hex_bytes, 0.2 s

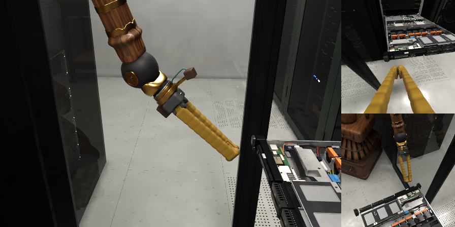R 155 450 718, 74 66 -16, -13 -9 -99, 0. Camera 1190, 0 43 90, 100 1 0

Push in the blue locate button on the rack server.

8317C28C17FE8237F1FFF
